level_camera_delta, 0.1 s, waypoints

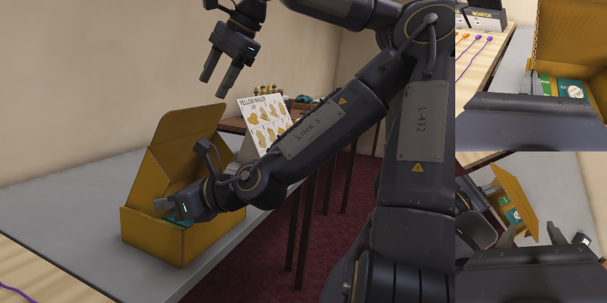R -29 52 695, -42 90 14, -51 -36 78, 66. L -117 277 568, -80 39 45, 49 -1 87, 2. Base. Camera 396, 1 28 96, 100 -5 0

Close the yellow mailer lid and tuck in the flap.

R473499488507483491499 L500500500499498500498 B500500500
